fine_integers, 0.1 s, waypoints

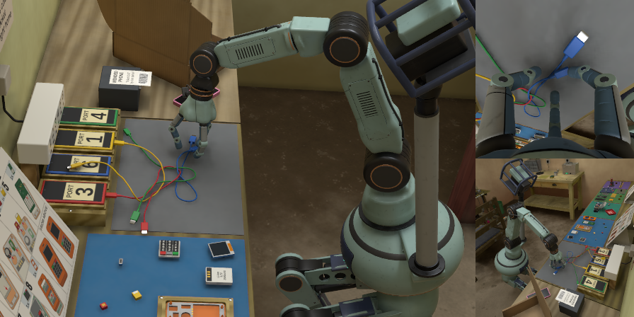R 489 -76 24, 10 12 -99, -99 14 -8, 49, tips 0 -33 147, 28 16 146, -28 17 147. Base. Camera 556 1529 1227, -9 -79 -61, -99 5 9
48948,-7618,2393,-19663,22531,378,4920,0,-3271,14685,2787,1603,14617,-2849,1652,14686,0,0,0

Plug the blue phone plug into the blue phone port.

48935,-7717,2093,-19660,22525,382,4960,0,-3281,14683,2851,1630,14647,-2855,1666,14680,-19,-15,2
